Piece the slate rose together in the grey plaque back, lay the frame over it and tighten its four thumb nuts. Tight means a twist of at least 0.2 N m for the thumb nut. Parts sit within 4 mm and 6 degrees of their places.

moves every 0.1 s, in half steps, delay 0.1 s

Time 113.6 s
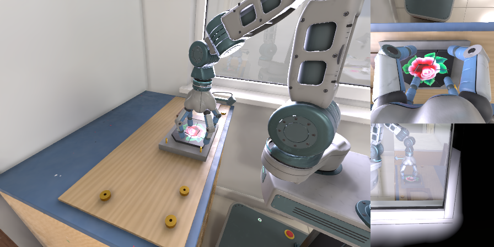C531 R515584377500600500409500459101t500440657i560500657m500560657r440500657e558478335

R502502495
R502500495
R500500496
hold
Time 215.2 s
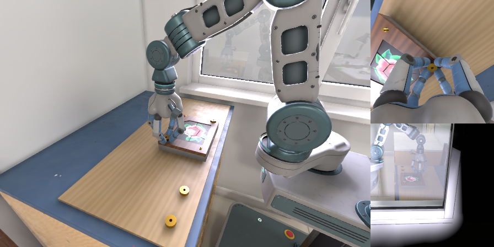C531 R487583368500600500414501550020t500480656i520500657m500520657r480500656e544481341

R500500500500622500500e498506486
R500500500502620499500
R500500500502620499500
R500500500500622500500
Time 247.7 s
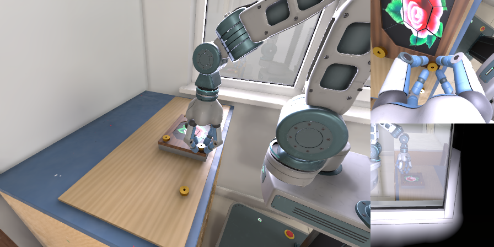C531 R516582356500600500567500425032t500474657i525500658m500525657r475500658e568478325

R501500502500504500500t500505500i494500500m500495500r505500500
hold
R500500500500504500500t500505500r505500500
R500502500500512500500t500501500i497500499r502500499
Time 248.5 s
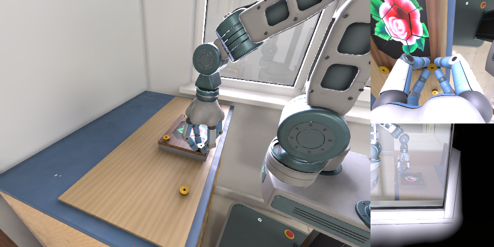C531 R517583357500600500513500401021t500480656i520500657m500520657r480500657e567478325

R500498500500620500500i489500495m500491496r510500495
R500498500500622500500t500506498
R500500500498622501500
R500500500498620501500
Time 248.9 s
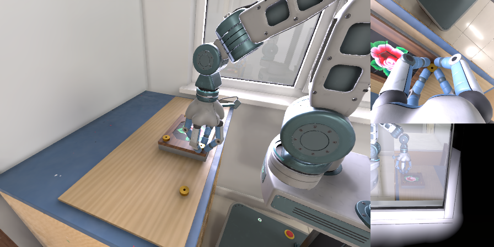C531 R516583357500600500440500420021t500480656i520500657m500520656r480500657e567478324

R500498500499620498500
R500498500499620498500
R500500500500620500500
R500500500500622500500
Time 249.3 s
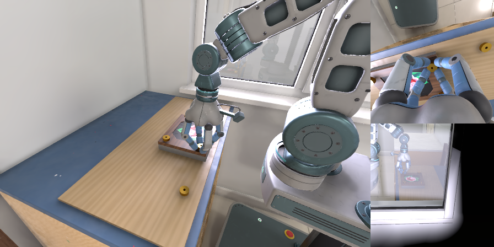C531 R517583357500600500400500507020t500480656i520500657m500520656r480500657e567478324

R500498500498622501500
R500500500498620501500
R500500500500620500500
R500500500500620500500
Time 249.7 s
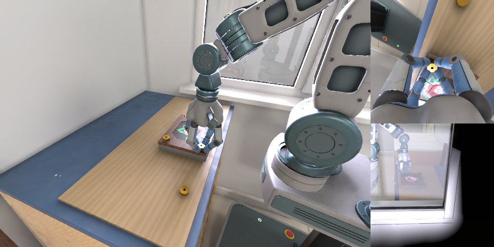C531 R516583357500600500433500575020t500480656i520500657m500520656r480500657e567478324

R500500500500620500500
R500498500500622500500
R500498500500622500500
R500500500500620500500
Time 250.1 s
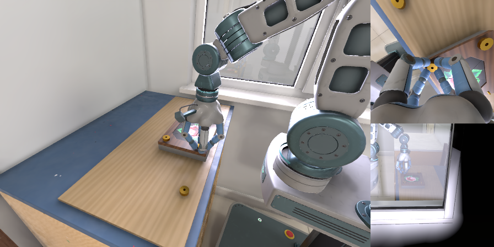C531 R516583357500600500527500596020t500480656i520500657m500520657r480500657e567478323

R500500500498620501500
R500500500500620500500
R500500500500620500500
R500500500500622500500
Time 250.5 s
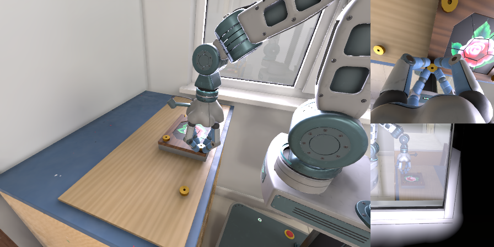C531 R516583357500600500586500551020t500480656i520500657m500520657r480500657e566478324

R500500500500622500500
R500500500500612500500
R500500500500572500500
hold
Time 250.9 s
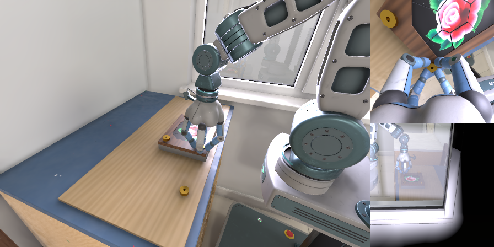C531 R516583357500600500595500468020t500480656i520500657m500520657r480500657e566478323

R500498500500504500500
Rt500503499i493500497m500494497r506500498
Rt500502499i495500498m500495498r505500498
R500498500500498500500t500501499i498500499m500498499r502500499
R500498500500488500500t500499500i501500500m500501500r499500500
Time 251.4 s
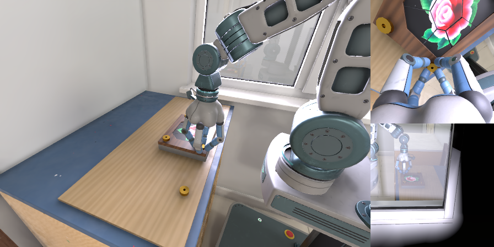C531 R516583357500600500594500466022t500480657i520500657m500520657r480500657e567478323

R500498500500448500500t500497500i503500500m500503500r497500500
R500498500500406500500m500503500
R500500500500384500500
R500500500500380500500t500499500i502500500r498500500e498502496
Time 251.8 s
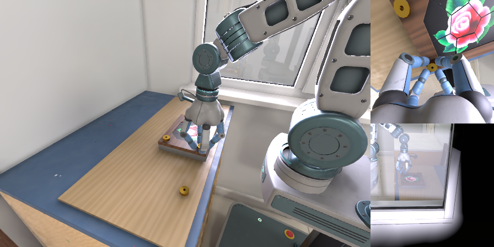C531 R516583356500600500597500523028t500477657i523500657m500523657r477500657e567478323

R499500503500380500500t500499500i502500500m500501500
R502500499500380500500t500498500i502500500m500501500r498500500
R501500502500378500500
R500500500500378500500t500499501
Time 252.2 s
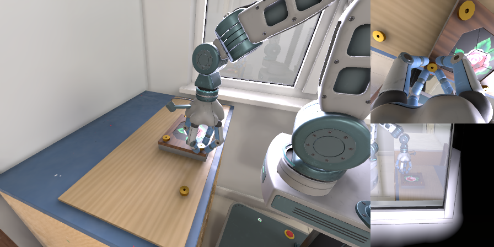C531 R516583357500600500554500584030t500475657i525500657m500524657r475500657e566478323

R500498500501380502500m500501501
R500500500500380500500
R500500500500380500500
R500500500500380500500
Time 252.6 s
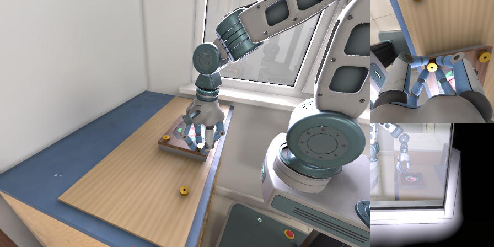C531 R516582357500600500468500595032t500475658i525500657m500525658r475500657e567478323

R500500500500380500500e497502497
R500500500500378500500
R502500499500378500500
R499500503500380500500
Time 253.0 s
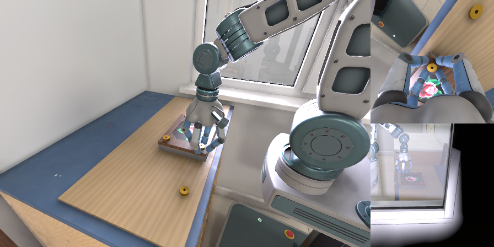C531 R517582357500600499403500525032t500475658i525500657m500526658r475500657e567478323

R498500501500380500500
R500500500503380501500
R500500500503380501500
R500500500500380500500
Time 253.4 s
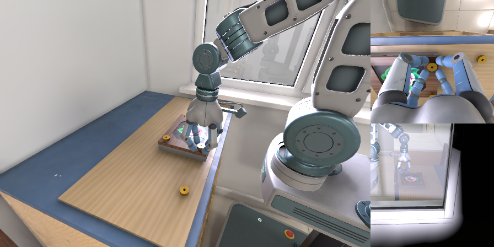C531 R516583357500600500419500441032t500475658i525500657m500526658r475500657e567478324

R500500500500380500500
R500500500500380500500
R500500500500380500500e499500498
R500500500500378500500
